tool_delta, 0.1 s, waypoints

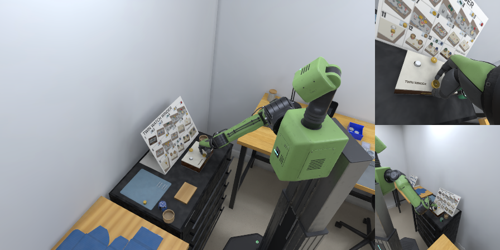R 121 1197 1110, 0 100 1, -61 -1 80, 16, tips 12 25 124, 18 67 126, 7 44 69, -10 42 61. Base. Camera 2147, 1 66 76, 100 -2 0

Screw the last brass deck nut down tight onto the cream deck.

R500499500500500501496t490504500i510496500m500500499r500500500 B500500500
